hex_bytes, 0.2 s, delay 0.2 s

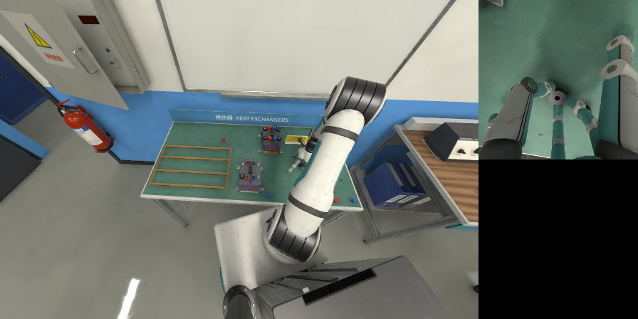R 378 812 537, 0 100 0, 79 0 -62, 24, tips 0 -22 146, 109 -35 132, 11 15 147, -12 16 147, -110 -36 132. Base. Camera 828, 0 82 58, 100 0 0

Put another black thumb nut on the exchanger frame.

8007FF75D800800800F128008008007DA80C81980E80180680080080082880E81C800800800
